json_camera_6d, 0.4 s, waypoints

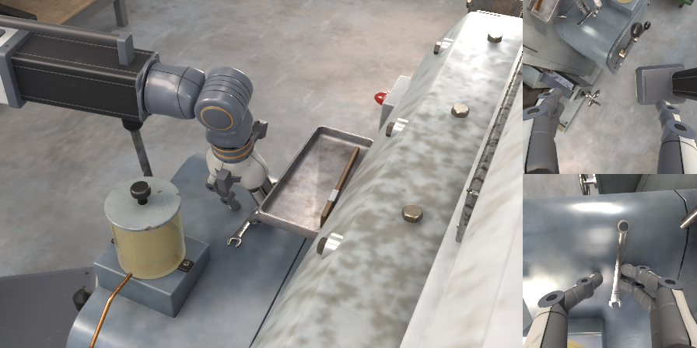R -26 54 1039, 9 61 78, 90 29 -33, 22, tips 0 -18 143, 12 23 145, -12 18 145. L -168 -354 1117, 14 90 42, -99 13 6, 126, tips 0 75 145, 12 -74 147, -12 -74 147. Camera 1693, -1 -75 -66
{"right": {"position": [-0.026, 0.054, 1.039], "rotation": [0.435, -0.733, 0.522, 0.895, 0.293, -0.335], "gripper": 0.022, "thumb": [0.000, -0.018, 0.143], "index": [0.012, 0.023, 0.145], "middle": [-0.012, 0.018, 0.145]}, "left": {"position": [-0.168, -0.354, 1.117], "rotation": [-0.003, 0.427, -0.904, -0.990, 0.126, 0.063], "gripper": 0.126, "thumb": [0.000, 0.075, 0.145], "index": [0.012, -0.074, 0.147], "middle": [-0.012, -0.074, 0.147]}}

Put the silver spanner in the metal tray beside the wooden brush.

{"right": {"position": [-0.023, 0.052, 1.036], "rotation": [0.436, -0.734, 0.522, 0.895, 0.294, -0.334], "gripper": 0.000, "thumb": [0.000, 0.002, 0.136], "index": [0.012, 0.002, 0.140], "middle": [-0.012, -0.001, 0.139]}, "left": {"position": [-0.168, -0.354, 1.117], "rotation": [-0.003, 0.427, -0.904, -0.990, 0.127, 0.064], "gripper": 0.126, "thumb": [0.000, 0.075, 0.145], "index": [0.012, -0.074, 0.147], "middle": [-0.012, -0.074, 0.147]}}
